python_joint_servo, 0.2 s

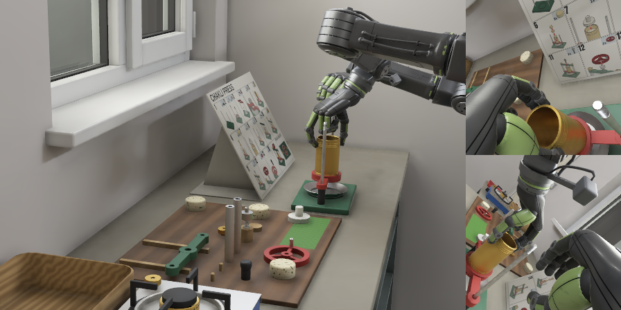R joints 53 27 -35 69 113 -77 -80, 549 -80 207, 11 58 -80, -15 81 57, 30, tips 15 25 124, 21 69 126, 4 69 125, -12 70 122, -28 72 109. L joints 99 11 -110 97 70 -96 135, 491 53 156, 1 -1 -100, -66 -75 0, 54, tips 16 -10 125, 24 -79 125, 6 -79 125, -10 -40 66, -21 -39 59. Torso joints 407. Base. Camera -393 1657 588, 57 -78 -25, -80 -60 2
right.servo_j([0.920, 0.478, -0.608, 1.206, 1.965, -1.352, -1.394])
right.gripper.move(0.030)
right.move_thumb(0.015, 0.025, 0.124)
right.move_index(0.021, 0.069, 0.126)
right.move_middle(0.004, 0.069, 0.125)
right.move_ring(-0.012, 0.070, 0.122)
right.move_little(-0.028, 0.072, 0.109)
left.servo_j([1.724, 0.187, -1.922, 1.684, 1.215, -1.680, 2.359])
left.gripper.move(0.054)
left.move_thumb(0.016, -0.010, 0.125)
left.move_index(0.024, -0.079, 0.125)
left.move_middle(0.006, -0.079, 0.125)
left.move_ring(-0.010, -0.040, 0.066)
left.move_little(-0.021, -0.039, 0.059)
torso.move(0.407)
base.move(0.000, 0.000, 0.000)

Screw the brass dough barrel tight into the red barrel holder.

right.move_middle(0.004, 0.070, 0.125)
left.servo_j([1.765, 0.332, -1.966, 1.872, 1.023, -1.418, 1.996])
left.gripper.move(0.037)
left.move_thumb(0.016, -0.035, 0.121)
left.move_index(0.023, -0.069, 0.124)
left.move_middle(0.006, -0.067, 0.122)
left.move_ring(-0.010, -0.040, 0.063)
left.move_little(-0.021, -0.039, 0.057)
